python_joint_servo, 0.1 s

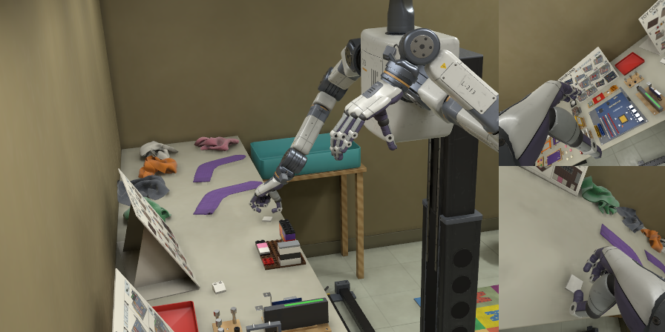R joints -3 66 -51 100 -6 -42 99, 368 -422 26, 0 0 -100, 92 -39 0, 23, tips 17 21 107, 17 73 108, 6 43 74, -10 40 66, -22 40 59. L joints -45 66 90 131 92 -98 18, 311 451 537, 0 0 -100, -100 0 0, 96, tips 15 12 123, 21 -106 124, 4 -106 125, -13 -107 122, -28 -104 102. Torso joints 855. Base. Camera 715 1605 948, -14 -93 -34, -98 17 -7
right.servo_j([-0.048, 1.148, -0.887, 1.742, -0.111, -0.735, 1.733])
right.gripper.move(0.023)
right.move_thumb(0.017, 0.021, 0.107)
right.move_index(0.017, 0.073, 0.108)
right.move_middle(0.006, 0.043, 0.074)
right.move_ring(-0.010, 0.040, 0.066)
right.move_little(-0.022, 0.040, 0.059)
left.servo_j([-0.778, 1.157, 1.566, 2.295, 1.613, -1.706, 0.313])
left.gripper.move(0.096)
left.move_thumb(0.015, 0.012, 0.123)
left.move_index(0.021, -0.106, 0.124)
left.move_middle(0.004, -0.106, 0.125)
left.move_ring(-0.013, -0.107, 0.122)
left.move_little(-0.028, -0.104, 0.102)
torso.move(0.855)
base.move(0.000, 0.000, 0.000)

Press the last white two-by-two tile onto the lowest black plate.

right.servo_j([-0.049, 1.145, -0.886, 1.738, -0.114, -0.736, 1.736])
right.gripper.move(0.022)
right.move_index(0.017, 0.072, 0.108)
